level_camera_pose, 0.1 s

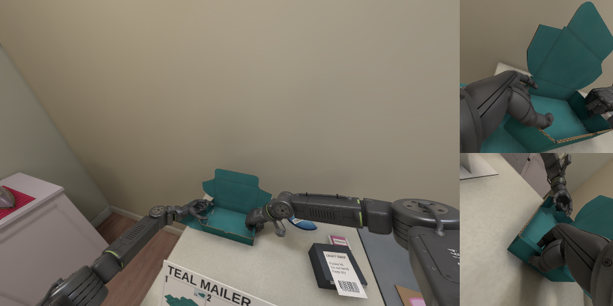R 97 607 344, 5 100 -2, -95 5 30, 1, tips 12 30 103, 14 45 102, 5 42 62, -8 34 51, -17 33 46. L -95 593 420, 93 31 -22, -23 0 -97, 40, tips 18 -6 102, 18 -77 105, 5 -39 65, -9 -34 56, -18 -33 50. Base. Camera 1450, 0 55 83, 100 0 0
R524652336505600498405505530001t500500500i500500500m500500500r500500500l500500500 L476648355593531478477500403040t500500500i500500500m500500500r500500500l500500500 B500500500

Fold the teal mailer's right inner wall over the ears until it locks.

R525652336503600499405503532000t506533481i503483491m500498497r500500498l500500498 L476649355593531478477500403040t496500500i500499500l501501499
